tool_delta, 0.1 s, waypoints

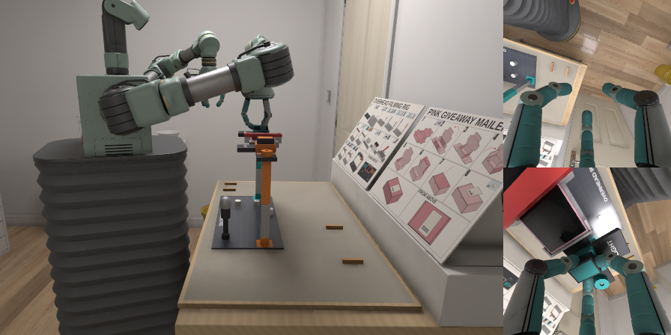R 28 163 1163, 2 100 1, -48 0 88, 29, tips 0 -22 144, 18 11 144, -21 13 144. L -171 117 1485, 1 100 0, -76 0 65, 53, tips 0 35 146, 29 -18 146, -29 -17 146. Base. Camera 455, 0 25 97, 100 -1 0

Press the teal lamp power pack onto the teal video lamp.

R499499514500502500486t500531481i462478469m538476470 L498499501499500500501t500498499i500500500m501501499 B500500501
